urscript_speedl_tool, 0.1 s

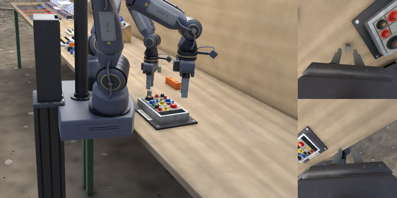R 146 451 1280, 0 100 0, -3 0 -100, 33. L 36 617 1827, 0 100 0, -28 0 -96, 37. Base. Camera 1534, 2 35 94, 100 -5 0

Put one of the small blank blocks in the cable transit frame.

speedl(in_tool([0.000, 0.000, 0.000, 0.00, 0.00, 0.00]), a=5) # right
rq_move(178) # right
speedl(in_tool([0.000, 0.000, 0.048, 0.00, 0.00, 0.00]), a=5) # left
rq_move(169) # left
set_base([0.000, 0.000, 0.00])
